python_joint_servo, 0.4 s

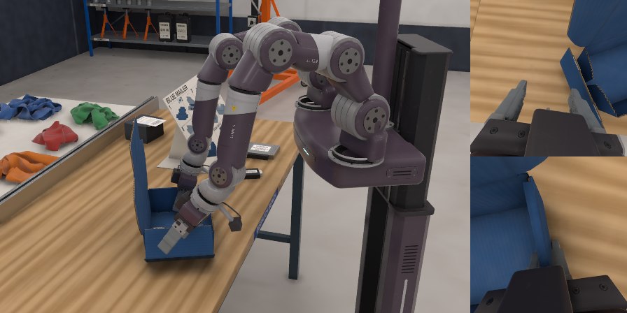R joints -9 47 43 79 22 -8 -13, 489 -135 21, 33 -1 -94, -1 -100 0, 14. L joints 18 29 37 101 -53 -25 7, 495 249 149, 54 -19 -82, -48 -87 -12, 75. Torso joints 794. Base. Camera 466 1298 821, -10 -91 -41, -99 11 -1
right.servo_j([-0.154, 0.825, 0.745, 1.378, 0.393, -0.147, -0.234])
right.gripper.move(0.014)
left.servo_j([0.311, 0.511, 0.646, 1.756, -0.925, -0.442, 0.119])
left.gripper.move(0.075)
torso.move(0.794)
base.move(0.000, 0.000, 0.000)

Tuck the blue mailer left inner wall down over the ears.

right.servo_j([-0.160, 0.842, 0.783, 1.337, 0.357, -0.187, -0.197])
right.gripper.move(0.011)
left.servo_j([0.463, 0.819, 0.467, 1.650, -1.505, -0.644, 0.888])
torso.move(0.790)
